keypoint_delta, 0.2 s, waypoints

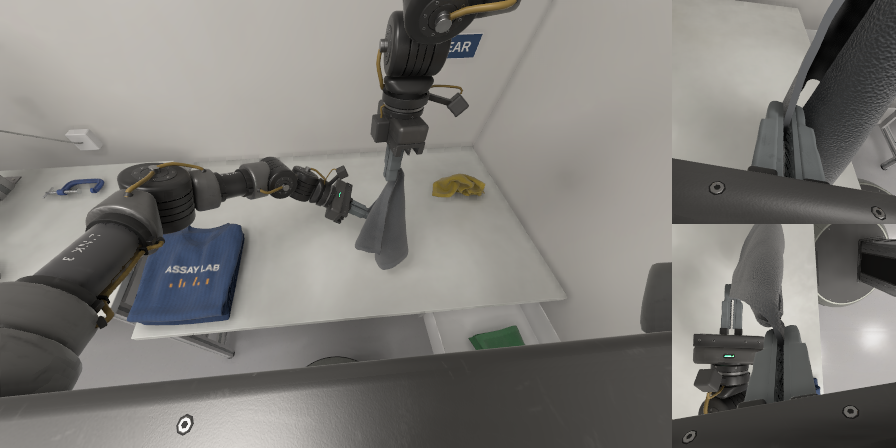R 107 339 360, 1 99 -12, 18 -12 -98, 3. L 93 556 421, 89 44 -15, -17 0 -99, 4. Base. Head -5 55. Camera 1573, 0 82 57, 100 0 0

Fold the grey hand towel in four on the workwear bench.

R501500501499500495498501503 L499500500500499495502499504 B500500500 E501500
